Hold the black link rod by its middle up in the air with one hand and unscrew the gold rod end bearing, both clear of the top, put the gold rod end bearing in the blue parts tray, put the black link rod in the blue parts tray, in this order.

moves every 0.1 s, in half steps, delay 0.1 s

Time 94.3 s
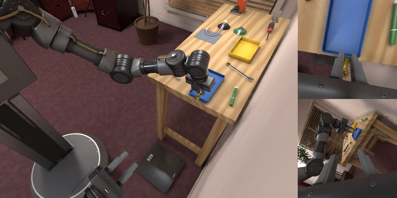C552 R480646298566499575552573455045e379614230 L557661382523595520579494438015e472620389

L532502542509498505500
hold
L505498507
hold
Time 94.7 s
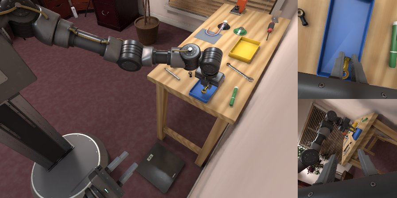C552 R480646298566499575552573455045e379614231 L563661390520595525579500439015e476612390

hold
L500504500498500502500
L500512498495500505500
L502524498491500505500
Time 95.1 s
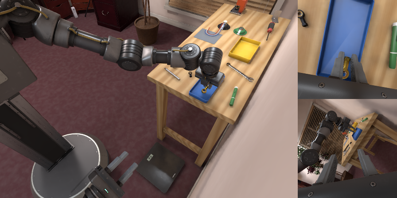C552 R480646298566499575552573455045e379614231 L563662390519595525579500439015e477611390

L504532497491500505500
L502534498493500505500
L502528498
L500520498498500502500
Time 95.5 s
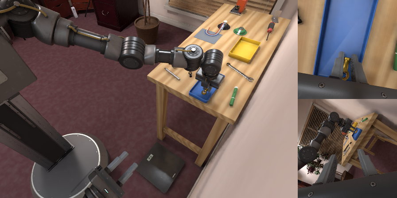C552 R480646298566499575552573455045e379614230 L564668389515597520579500439015e479607388

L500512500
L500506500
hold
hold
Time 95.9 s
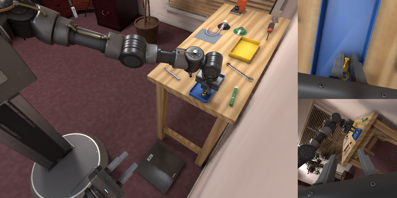C552 R479646298566499575552573455045e379614230 L564670389515597519579500439015e480605387

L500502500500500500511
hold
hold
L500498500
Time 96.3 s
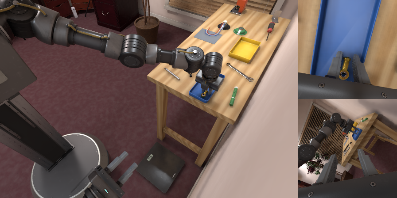C552 R480646298566499575552573455045e379614231 L564671389514597519579500439026e480605387

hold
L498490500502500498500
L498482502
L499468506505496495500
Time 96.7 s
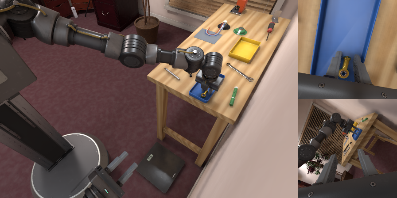C552 R480646298566499575552573455045e379614231 L564670389515597520579500439026e479607388

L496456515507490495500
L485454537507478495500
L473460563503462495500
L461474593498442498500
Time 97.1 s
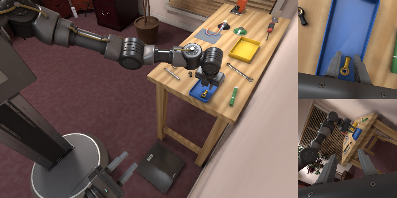C552 R480646298566499575552573455045e379614231 L562662394516595525585499447026e476612392

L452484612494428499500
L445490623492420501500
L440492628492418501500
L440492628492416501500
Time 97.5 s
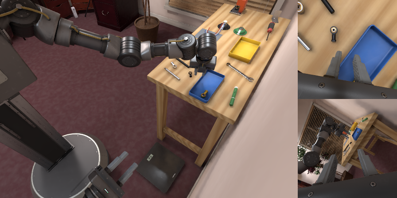C552 R480646298566499575552573455045e379614231 L554659415505596526600498491026e473615403

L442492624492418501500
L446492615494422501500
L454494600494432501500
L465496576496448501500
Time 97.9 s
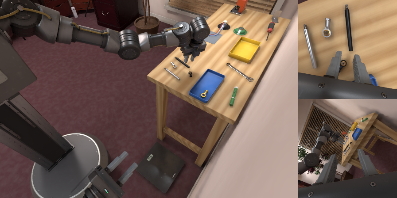C552 R480646298566499575552573455045e379614230 L543658438492598520591499542026e472613414

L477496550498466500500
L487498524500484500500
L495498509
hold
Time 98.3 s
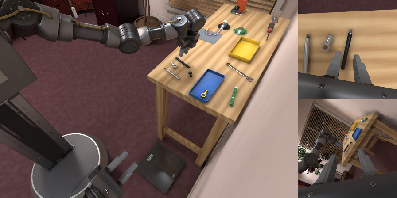C552 R479646298566499575552573455045e379614230 L539657447489598516580500560026e471611417

hold
hold
L500512498500500500506
L502526498
L503548495
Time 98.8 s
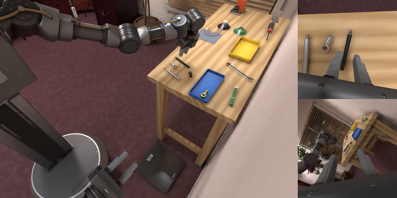C552 R479646298566499575552573455045e379614231 L539659447488598516580500560030e471611417

L503558495e512496482
L503558495e512494482
L501546496500500500500e508494489
L500530498
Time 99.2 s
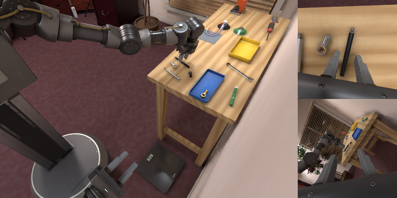C552 R480646298566499575552573455045e379614230 L540669446488598516580500560032e473610414

L500518500
hold
L500502500
hold
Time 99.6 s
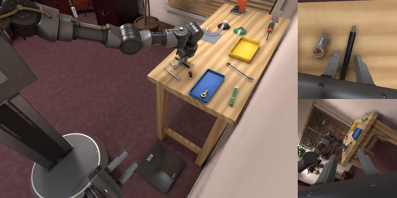C552 R480646298566499575552573455045e379614230 L540672446488598516580500560032e473610414

hold
hold
L500500500500500500468
hold
hold
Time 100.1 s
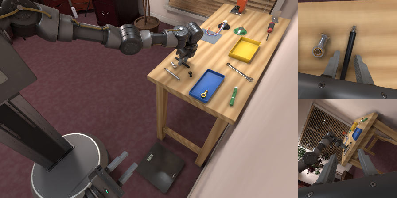C552 R479646298566499575552573455045e379614230 L540672446488598516580500560027e473610414

hold
hold
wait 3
L500490500
L500478500
